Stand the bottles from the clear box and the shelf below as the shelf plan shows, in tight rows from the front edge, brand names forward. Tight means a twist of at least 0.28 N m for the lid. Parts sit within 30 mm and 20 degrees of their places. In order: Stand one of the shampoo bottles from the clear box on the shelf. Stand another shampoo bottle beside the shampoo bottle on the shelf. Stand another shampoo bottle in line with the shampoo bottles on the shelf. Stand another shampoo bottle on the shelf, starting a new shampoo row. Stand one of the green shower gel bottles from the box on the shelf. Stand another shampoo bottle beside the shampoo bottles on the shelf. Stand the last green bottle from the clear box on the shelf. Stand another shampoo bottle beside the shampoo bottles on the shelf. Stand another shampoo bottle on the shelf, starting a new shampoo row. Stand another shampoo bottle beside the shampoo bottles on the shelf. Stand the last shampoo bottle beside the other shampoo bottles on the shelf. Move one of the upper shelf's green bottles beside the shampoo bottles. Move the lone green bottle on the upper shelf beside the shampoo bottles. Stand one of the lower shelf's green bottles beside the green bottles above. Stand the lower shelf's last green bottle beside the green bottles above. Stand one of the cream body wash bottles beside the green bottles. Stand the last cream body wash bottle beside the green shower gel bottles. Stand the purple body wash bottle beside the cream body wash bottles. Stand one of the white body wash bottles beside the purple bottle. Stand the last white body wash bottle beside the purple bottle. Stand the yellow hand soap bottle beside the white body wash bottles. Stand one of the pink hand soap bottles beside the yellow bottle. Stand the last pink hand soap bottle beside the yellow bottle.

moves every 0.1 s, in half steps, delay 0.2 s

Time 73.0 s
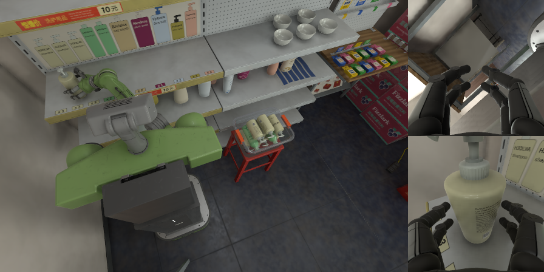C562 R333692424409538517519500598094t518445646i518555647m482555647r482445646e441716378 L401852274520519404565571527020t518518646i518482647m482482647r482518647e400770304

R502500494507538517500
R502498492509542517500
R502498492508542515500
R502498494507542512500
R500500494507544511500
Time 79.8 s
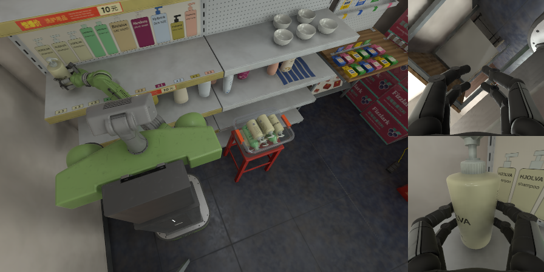C562 R321685434406518528529500596065t518458646i518539646m482539646r482458646e435715381 L401852274520519404565571527020t518518646i518482647m482482647r482518647e400770303

R461508511
R454512515500496500500
R451512517
R452512515502496501500
R457508510
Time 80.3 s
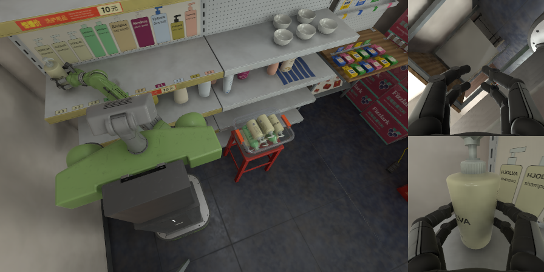C562 R312688438405518526527500596065t518458646i518539646m482539646r482458646e429709384 L401852274520519404565571527020t518518646i518482647m482482647r482518647e400770303

R466504509
R475502507499498502500
R482502505
R491504502
R499506498
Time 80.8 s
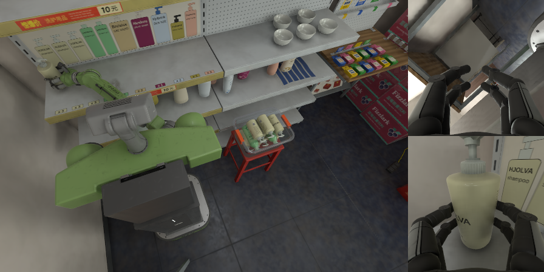C562 R301691441405518524525500597065t518458646i518539646m482539646r482458646e424702386 L401852274520519404565571527020t518518646i518482647m482482647r482518647e400770303

hold
hold
R504500499t500513498i500481497m500481497r500519497
R504500499t500501500i500499500m500499500r500500501
Rt500499500i500501500m500501500r500499500
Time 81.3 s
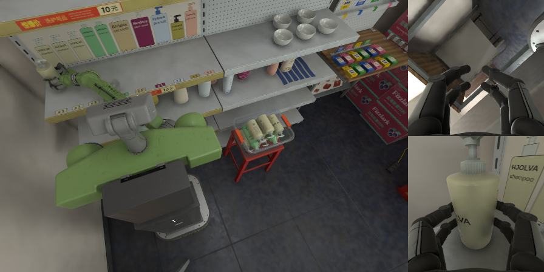C562 R300692441405517524525500597065t518458646i518539646m482539646r482457646e423702386 L401852274520519404565571527020t518518646i518482647m482482647r482518647e400770303

Rt500499500i500501500m500501500r500499500
Rt500499500i500501500m500502500r500499500
Rt500498500i500502500m500502500r500498500
Rt500496500i500504500m500504500r500496500
Rt500497500m500503500r500497500
Rt500499500i500504500m500504500r500499500
Rt500501500r500501500
R512498495
R529496492
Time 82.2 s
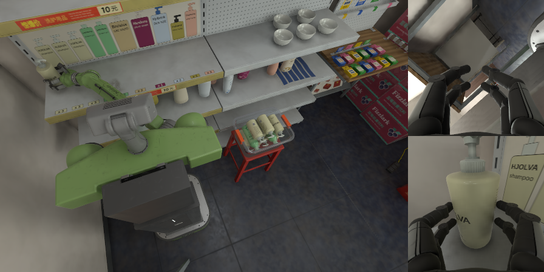C562 R300692441405517524525500597078t518452646i518546647m482546646r482452647e423702386 L401852274520519404565571527020t518518646i518482647m482482647r482518647e400770303

R548494487
R563492484
R579490480502500499500
R596486479
R605468490514500496500
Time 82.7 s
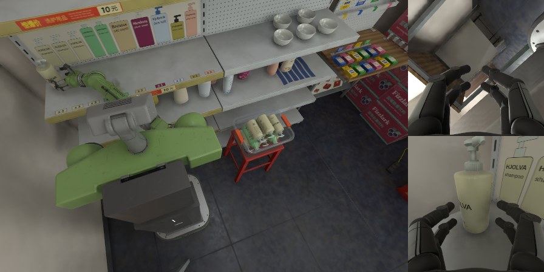C562 R313691438405518525525499597078t518453646i518547646m482546646r482453647e431712384 L401852274520519404565571527020t518518646i518482647m482482647r482518647e400770303

R607444511534500489500
R607428534549500483500
R608430549554504479500
R612438557555506477500e531490528
R615448562553508476500
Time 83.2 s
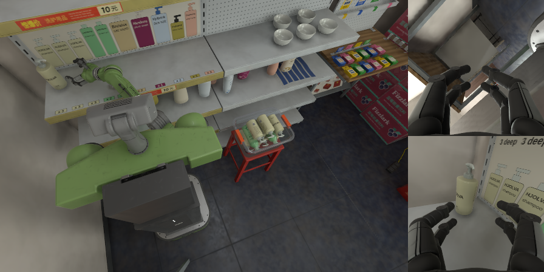C562 R340678443407519532525468591078t518453646i518547646m482546646r482453647e443716385 L401852274520519404565571527020t518518646i518482647m482482647r482518647e400770304

R619456563547510475500
R621464563545512474500
R621472561541514475500
R621478561539514474500
R625480558536514471500
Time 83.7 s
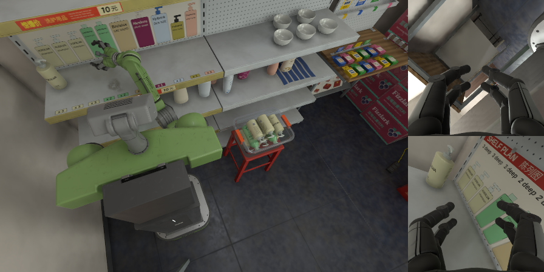C562 R371668459415522549520428566078t518453646i518547646m482546646r482453647e454715391 L401852274520519404565571527020t518518646i518482647m482482647r482518647e400770303

R626486554534516470500
R627488551532516470500
R627492549530516469500
R629494545526516468500
R630496539524516468500e547504518
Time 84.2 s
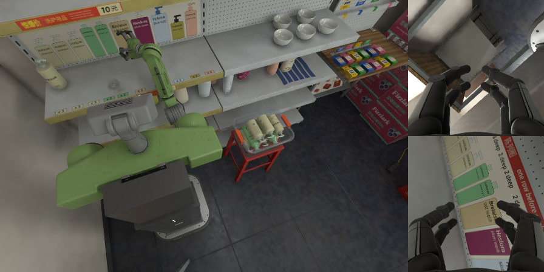C562 R404665474429525566505408539078t518453646i518547646m482546646r482453647e466715396 L401851274520519404565571527020t518518646i518482647m482482647r482518647e400770303

R630498535522516467500
R633500531522516467500
R632502525520516466500
R634502521517516465500
R635504515515516465500
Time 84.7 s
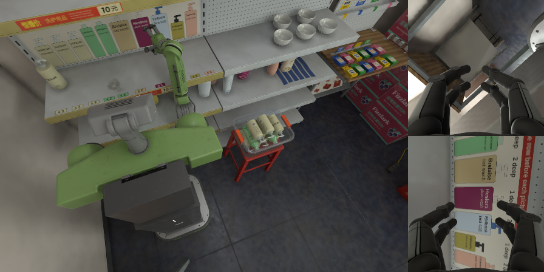C562 R439665484447528580480404520078t518453646i518547646m482546646r482453647e479716399 L401851274520519404565571527020t518518646i518482647m482482647r482518647e400770303

R634506511513516462500
R605506506509514471500
R552500501505508485500
hold
R497498497
